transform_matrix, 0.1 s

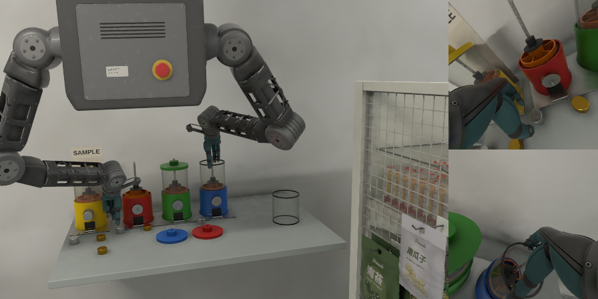R 528 -224 217, 0 -1 -100, 98 -18 0, 96, tips 15 -13 123, 21 102 125, 4 102 126, -12 98 122. L 384 152 57, 0 0 -100, -94 -34 0, 29, tips 16 -16 124, 15 -77 125, 6 -43 74, -10 -40 66. Base. Camera -1067 -79 572, 97 -12 -19, -13 -99 -3
right matrix: 0.177 0.984 0.002 0.528 0.984 -0.177 -0.012 -0.224 -0.012 0.004 -1.000 0.217; gripper: 0.096; thumb: 0.015 -0.013 0.123; index: 0.021 0.102 0.125; middle: 0.004 0.102 0.126; ring: -0.012 0.098 0.122
left matrix: 0.339 -0.941 0.001 0.384 -0.941 -0.339 -0.001 0.152 0.001 -0.001 -1.000 0.057; gripper: 0.029; thumb: 0.016 -0.016 0.124; index: 0.015 -0.077 0.125; middle: 0.006 -0.043 0.074; ring: -0.010 -0.040 0.066
base: 0.000 0.000 0.000

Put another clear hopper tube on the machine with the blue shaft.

right matrix: 0.177 0.984 0.002 0.528 0.984 -0.177 -0.013 -0.224 -0.012 0.004 -1.000 0.212; gripper: 0.086; thumb: 0.015 0.014 0.127; index: 0.020 0.088 0.128; middle: 0.004 0.092 0.126; ring: -0.012 0.095 0.122
left matrix: 0.339 -0.941 0.001 0.384 -0.941 -0.339 -0.001 0.151 0.001 0.000 -1.000 0.057; thumb: 0.016 -0.015 0.124
